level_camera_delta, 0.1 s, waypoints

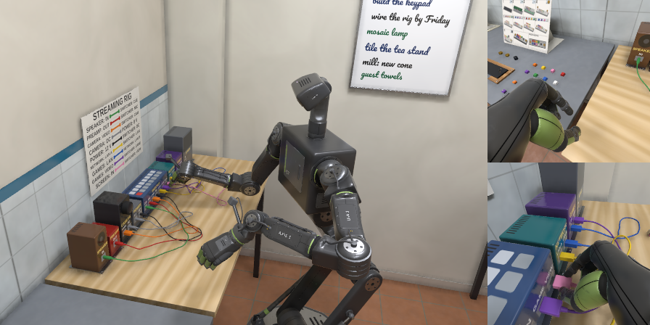R -316 972 1849, -58 79 20, 28 -4 96, 5, tips 14 33 124, 15 63 126, 7 45 62, -10 43 56, -22 42 51. L -85 845 1097, -29 87 39, 81 1 58, 10, tips 15 -29 124, 15 -65 126, 6 -43 74, -10 -40 66, -21 -39 59. Base. Camera 1826, 2 42 91, 100 -4 0

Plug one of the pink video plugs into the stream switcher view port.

R497500500501499500495t507530487i507468486m500500500r500500499l500500500 L499500500500499500499t499499500i500500500m500501499r500500498l500500500 B500501500
